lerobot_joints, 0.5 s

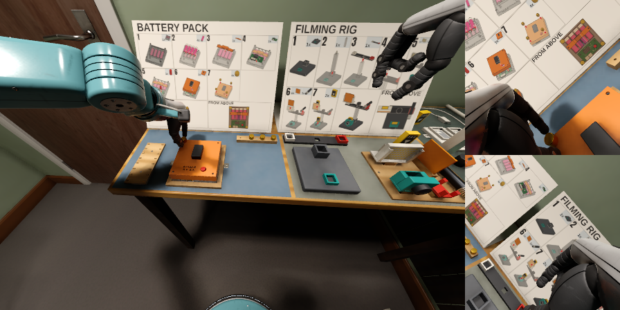R joints 136 75 -69 121 92 -100 46, 478 -331 217, 0 -1 -100, 100 0 0, 16, tips 15 25 125, 15 69 126, 6 43 74. L joints 137 30 -111 112 73 -63 76, 586 76 52, -1 0 -100, -98 22 1, 11, tips 15 -28 125, 15 -66 125, 6 -43 74. Torso joints 98. Base. Head -9 49. Camera 249 -11 342, 65 -10 -75, -15 -99 0
{"right_j1.pos": 135.7, "right_j2.pos": 74.7, "right_j3.pos": -68.9, "right_j4.pos": 121.4, "right_j5.pos": 92.3, "right_j6.pos": -100.1, "right_j7.pos": 46.2, "right_grip.pos": 17, "right_thumb_x.pos": 14.9, "right_thumb_y.pos": 24.8, "right_thumb_z.pos": 124.5, "right_index_x.pos": 15.3, "right_index_y.pos": 69.2, "right_index_z.pos": 125.6, "right_middle_x.pos": 6.3, "right_middle_y.pos": 43.3, "right_middle_z.pos": 74.1, "left_j1.pos": 137.3, "left_j2.pos": 30.2, "left_j3.pos": -110.8, "left_j4.pos": 112.2, "left_j5.pos": 72.9, "left_j6.pos": -62.5, "left_j7.pos": 76.1, "left_grip.pos": 12, "left_thumb_x.pos": 14.7, "left_thumb_y.pos": -28.1, "left_thumb_z.pos": 124.8, "left_index_x.pos": 15.2, "left_index_y.pos": -65.9, "left_index_z.pos": 125.0, "left_middle_x.pos": 6.5, "left_middle_y.pos": -43.2, "left_middle_z.pos": 73.6, "t1.pos": 97.5, "forward.pos": 0.0, "left.pos": 0.0, "turn_left.pos": 0.0, "pan.pos": -8.9, "tilt.pos": 48.7}

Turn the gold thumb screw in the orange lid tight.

{"right_j1.pos": 136.1, "right_j2.pos": 74.5, "right_j3.pos": -68.7, "right_j4.pos": 121.2, "right_j5.pos": 92.5, "right_j6.pos": -100.5, "right_j7.pos": 46.2, "right_grip.pos": 17, "right_thumb_x.pos": 14.9, "right_thumb_y.pos": 24.3, "right_thumb_z.pos": 124.5, "right_index_x.pos": 15.2, "right_index_y.pos": 69.1, "right_index_z.pos": 125.7, "right_middle_x.pos": 6.2, "right_middle_y.pos": 43.6, "right_middle_z.pos": 73.7, "left_j1.pos": 138.0, "left_j2.pos": 8.1, "left_j3.pos": -112.2, "left_j4.pos": 93.2, "left_j5.pos": 89.0, "left_j6.pos": -96.7, "left_j7.pos": 131.3, "left_grip.pos": 12, "left_thumb_x.pos": 14.7, "left_thumb_y.pos": -28.2, "left_thumb_z.pos": 124.8, "left_index_x.pos": 15.1, "left_index_y.pos": -65.5, "left_index_z.pos": 125.0, "left_middle_x.pos": 6.4, "left_middle_y.pos": -43.3, "left_middle_z.pos": 73.9, "t1.pos": 95.4, "forward.pos": 0.0, "left.pos": -0.1, "turn_left.pos": 0.0, "pan.pos": -9.0, "tilt.pos": 48.6}
